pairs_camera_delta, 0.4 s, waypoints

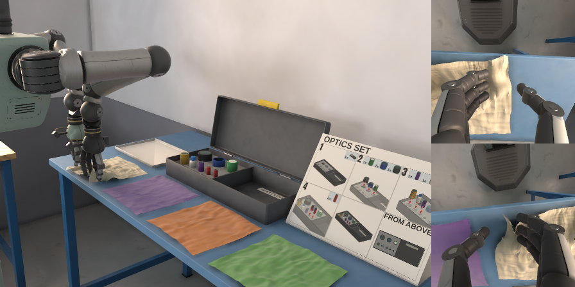R -443 108 1635, -3 95 30, -63 -25 74, 48, tips 0 -34 145, 23 32 147, 0 32 147, -23 32 146. L -547 62 1775, -2 96 29, -63 -24 74, 48, tips 0 34 145, 23 -32 147, 0 -32 147, -23 -32 147. Base. Camera 647, 2 -95 -30

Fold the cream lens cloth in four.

R: position x=+2 y=-24 z=-7 rotation rx=+0.1 ry=-7.0 rz=-2.2 grip=-7 thumb thumb_x=+0 thumb_y=+2 thumb_z=+1 index index_x=+0 index_y=-2 index_z=+0 middle middle_x=+0 middle_y=-2 middle_z=+0 ring ring_x=+0 ring_y=-2 ring_z=+0 | L: position x=+0 y=-24 z=-9 rotation rx=+0.2 ry=+7.1 rz=+1.9 grip=-3 thumb thumb_x=+0 thumb_y=-2 thumb_z=+0 index index_x=+0 index_y=+1 index_z=+0 middle middle_x=+0 middle_y=+1 middle_z=+0 ring ring_x=+0 ring_y=+1 ring_z=+0 | base forward=+0 left=+0 turn_left=+0.0
